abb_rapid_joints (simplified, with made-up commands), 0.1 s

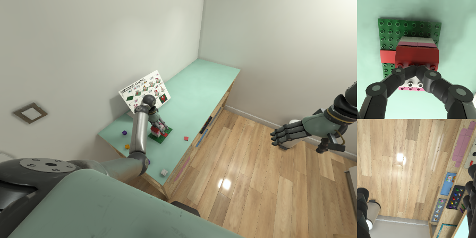R joints -39 134 40 112 -70 27 55, 491 -318 399, 0 0 -100, 0 100 0, 126, tips 0 -75 145, 23 74 147, 0 74 147, -23 74 147. L joints 25 2 26 81 -35 -106 -94, 570 370 112, 0 1 -100, 23 97 1, 0, tips 0 7 145, 23 -100 131, 0 -5 147, -23 -99 132. Torso joints 856. Base. Head 20 49. Camera 128 26 800, 62 22 -76, 34 -94 0
T_ROB_R: MoveAbsJ [-38.6,133.9,40.1,111.8,-69.7,27.3,55.4], v10, fine, tool0;
T_ROB_R: g_MoveTo 126.1;
T_ROB_R: Set_thumb [0.0,-75.3,145.1];
T_ROB_R: Set_index [23.0,73.7,146.7];
T_ROB_R: Set_middle [0.0,73.7,146.7];
T_ROB_R: Set_ring [-23.0,73.7,146.7];
T_ROB_L: MoveAbsJ [24.6,1.9,25.7,80.7,-34.8,-106.4,-93.8], v10, fine, tool0;
T_ROB_L: g_MoveTo 0.0;
T_ROB_L: Set_thumb [0.0,7.4,144.9];
T_ROB_L: Set_index [23.0,-100.1,131.5];
T_ROB_L: Set_middle [0.0,-5.4,146.8];
T_ROB_L: Set_ring [-23.0,-98.8,132.2];
Set_torso [855.9];
Set_base [0.0,0.0,0.0];
Set_head [19.9,48.9];

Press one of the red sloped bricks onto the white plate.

T_ROB_R: MoveAbsJ [-38.9,134.2,40.1,111.5,-69.6,27.4,55.4], v20, fine, tool0;
T_ROB_R: Set_index [23.0,73.6,146.8];
T_ROB_R: Set_middle [0.0,73.6,146.8];
T_ROB_R: Set_ring [-23.0,73.6,146.8];
T_ROB_L: MoveAbsJ [24.3,2.3,25.3,79.5,-34.7,-104.9,-93.4], v50, fine, tool0;
T_ROB_L: Set_thumb [0.0,1.4,142.9];
T_ROB_L: Set_index [23.0,-97.1,134.5];
T_ROB_L: Set_middle [0.0,3.6,142.8];
T_ROB_L: Set_ring [-23.0,-93.8,136.2];
Set_base [0.1,0.0,0.0];
